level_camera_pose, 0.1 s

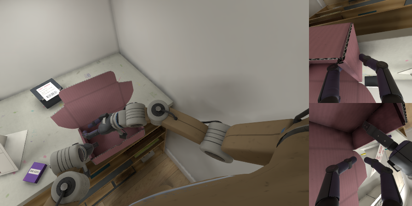R -259 534 288, -85 52 7, -22 -23 -95, 17, tips 0 -17 146, 0 17 146. L -285 626 243, -21 86 46, -87 4 -49, 4, tips 0 3 145, 0 -18 145. Base. Head -27 52. Camera 654, 0 79 62, 100 0 0
R435634322415552507478477405017t500500500i500500500 L429657311479586546413504451004t500500500i500500500 B500500500 E500500

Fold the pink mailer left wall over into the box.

R428633320411545494490467406019t500499500i500502500 L429657311479586546413504451000t500490495i500517493
